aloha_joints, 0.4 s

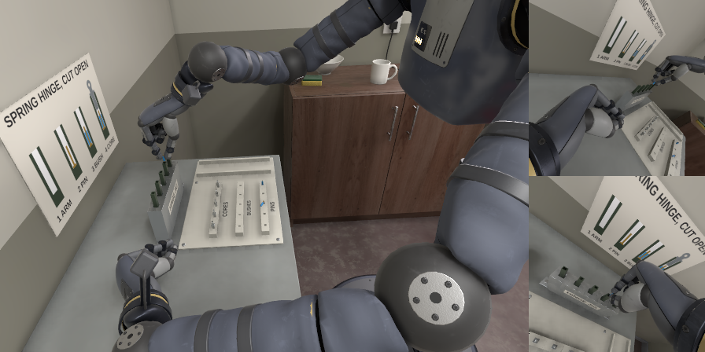R joints 49 18 -52 93 16 -83 52, 626 -71 137, 9 0 -100, 100 -3 9, 0, tips 15 38 124, 16 54 126, 6 44 72, -10 40 64, -21 39 59. L joints 44 30 -51 46 135 -63 -26, 592 139 68, -37 -86 -34, -92 40 0, 0, tips 14 -39 123, 21 -48 125, 4 -49 125, -12 -51 122, -28 -53 110. Torso joints 789. Base. Camera 436 547 499, -4 -81 -58, -100 7 -3
[0.764, 0.527, -0.888, 0.801, 2.361, -1.105, -0.452, 0.00, 0.014, -0.039, 0.123, 0.021, -0.048, 0.125, 0.004, -0.049, 0.125, -0.012, -0.051, 0.122, -0.028, -0.053, 0.110, 0.848, 0.322, -0.913, 1.619, 0.278, -1.451, 0.902, 0.00, 0.015, 0.038, 0.124, 0.016, 0.054, 0.126, 0.006, 0.044, 0.072, -0.010, 0.040, 0.064, -0.021, 0.039, 0.059, 0.789, 0.000, 0.000, 0.000]

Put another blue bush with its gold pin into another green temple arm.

[0.764, 0.527, -0.888, 0.800, 2.361, -1.105, -0.452, 0.00, 0.014, -0.042, 0.123, 0.022, -0.050, 0.125, 0.004, -0.049, 0.124, -0.012, -0.051, 0.122, -0.027, -0.054, 0.110, 0.843, 0.320, -0.916, 1.608, 0.272, -1.437, 0.902, 0.00, 0.015, 0.040, 0.124, 0.017, 0.051, 0.125, 0.006, 0.044, 0.073, -0.010, 0.040, 0.064, -0.021, 0.039, 0.059, 0.789, 0.000, 0.000, 0.000]
